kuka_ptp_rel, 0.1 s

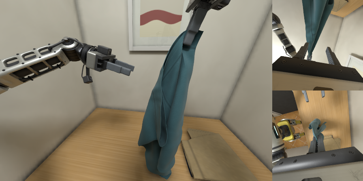R joints 149 13 -120 53 -25 106 -49, 423 -79 572, 1 26 -97, 100 0 1, 3. L joints 106 54 -81 94 -25 60 -52, 443 87 487, 1 -95 -30, 100 1 0, 60. Torso joints 434. Base. Head 9 23. Camera 132 14 543, 91 14 -39, 15 -99 0

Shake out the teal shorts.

R: PTP_REL {A1 -0.01, A2 -0.07, A3 0.01, A4 -0.06, A5 0.01, A6 0.02, A7 0.02}
R: GRIP(0.0)
L: PTP_REL {A1 -1.56, A2 0.03, A3 -0.19, A4 -0.34, A5 -0.12, A6 0.70, A7 -1.55}
